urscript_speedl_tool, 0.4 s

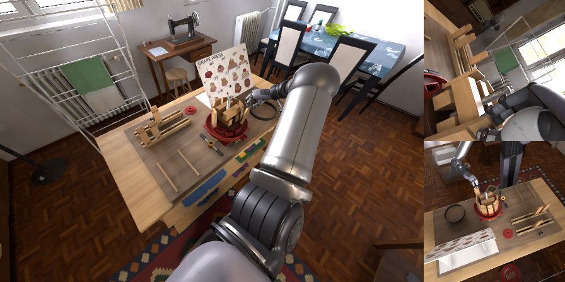R 181 470 562, -27 93 24, -92 -32 21, 4, tips 12 30 104, 19 47 106, 5 47 105, -8 31 53. Base. Head -46 53. Camera 684, 0 80 60, 100 0 0

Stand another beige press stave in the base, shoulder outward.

speedl(in_tool([0.001, 0.006, 0.020, 0.02, -0.01, 0.02]), a=5)
rq_move(255)
set_thumb([0.000, 0.000, 0.000])
set_index([0.000, 0.000, 0.000])
set_middle([0.000, 0.000, 0.000])
set_ring([0.000, 0.000, 0.000])
set_base([0.000, 0.000, 0.000])
set_head([0.00, 0.00])
